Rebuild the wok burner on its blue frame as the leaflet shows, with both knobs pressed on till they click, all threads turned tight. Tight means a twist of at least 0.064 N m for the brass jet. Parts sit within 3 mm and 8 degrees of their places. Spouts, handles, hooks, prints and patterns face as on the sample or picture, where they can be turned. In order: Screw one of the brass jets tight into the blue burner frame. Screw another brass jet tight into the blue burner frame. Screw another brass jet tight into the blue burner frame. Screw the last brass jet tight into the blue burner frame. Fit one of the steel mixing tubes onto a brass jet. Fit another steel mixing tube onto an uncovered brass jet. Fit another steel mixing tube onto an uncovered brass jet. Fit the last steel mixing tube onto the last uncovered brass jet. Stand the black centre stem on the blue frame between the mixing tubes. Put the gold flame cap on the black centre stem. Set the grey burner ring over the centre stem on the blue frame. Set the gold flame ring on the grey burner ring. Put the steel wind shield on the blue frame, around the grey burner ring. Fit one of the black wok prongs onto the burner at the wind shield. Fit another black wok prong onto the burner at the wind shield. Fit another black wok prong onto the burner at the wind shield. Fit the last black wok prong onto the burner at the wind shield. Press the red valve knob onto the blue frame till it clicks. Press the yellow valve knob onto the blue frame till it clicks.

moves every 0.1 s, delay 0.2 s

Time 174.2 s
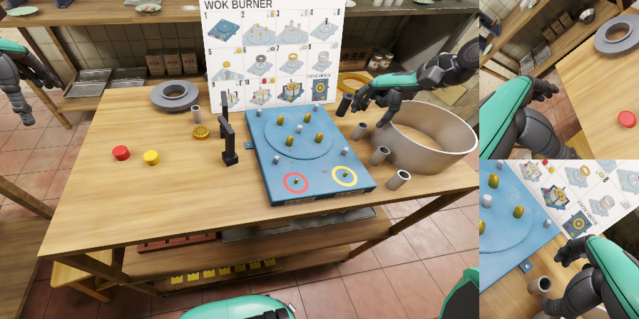C551 R587583357500600500449500586057t515510625i524583626m506583625r490540566l479540559e625529258 L405560330500600500520500402096t515512623i521394624m504394625r487393622l472396602e375529230 E490542

R500506498t500505500i500495500m500495501
R500513496
R500517496i500495500m500495500
R500516498t500504500i500495500m500494500
R500515499t500504500i500495500m500494500
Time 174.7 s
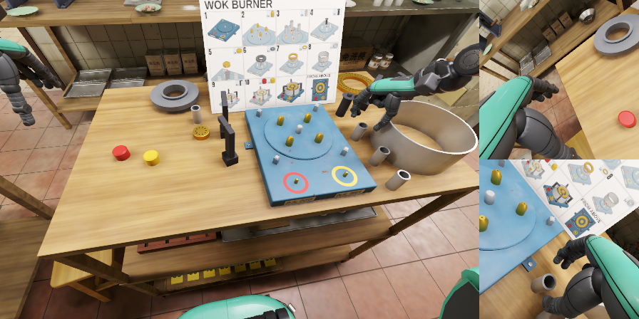C551 R587586356500600500449501586049t515514625i524579626m506579626r490540566l479540559e625530257 L405560330500600500520500402096t515512623i521394624m504394625r487393622l472396602e375529230 E490542

R500514499t500504500i500494500m500495500
R500508500t500504500i500494500m500494500
R500503500t500505500i500494500m500494500
Rt500505500i500494500m500494500
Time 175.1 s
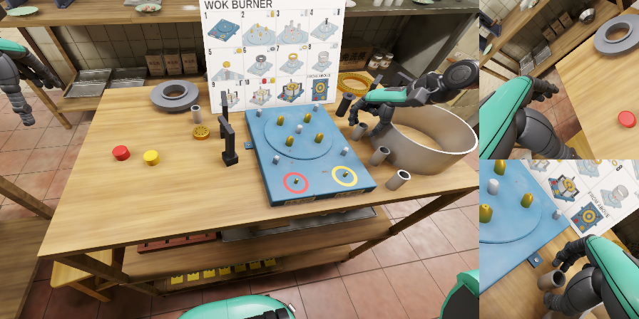C551 R587592356500600500449500586038t515519625i524572626m506572626r490540566l479540559e625531257 L405560330500600500520500402096t515512623i521394624m504394625r487393622l472396602e375529230 E490542

Rt500505500i500494500m500494500
Rt500505500i500494500m500494500
Rt500506500i500494500m500494500
Rt500506500i500494500m500494500
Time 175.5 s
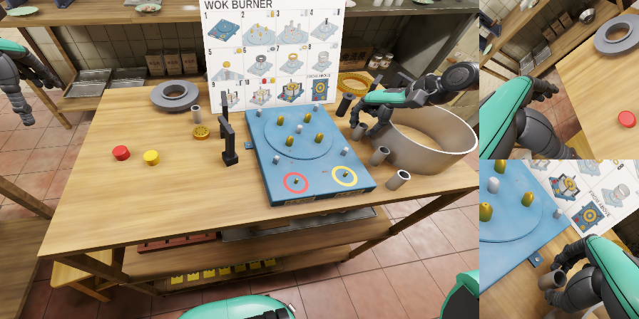C551 R587593356500600500449500586024t515525625i524564626m506564626r490540566l479540559e625531257 L405560330500600500520500402096t515512623i521394624m504394625r487393622l472396602e375529230 E490542

Rt500504499i500498499m500498499
Rt500511497i499496498m500495497r500500498l500500499
Rt501518495i498493497m500493496r500500497l500500497
Rt501519494i498491497m500491496r500500497
R500494500t501519494i498490497m500490496r500500497l501500498
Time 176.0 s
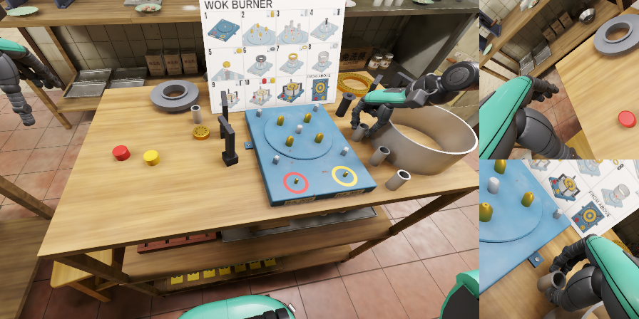C551 R587593356500600500449500586019t515527625i524561626m506562626r490540566l479540559e625531257 L405560330500600500520500402096t515512623i521394624m504394625r487393622l472396602e375529230 E490542

R499484500r500500497l501501498
R491475502r500500497l501501498
R479470504
R466472507t502518495r500501497l500500498
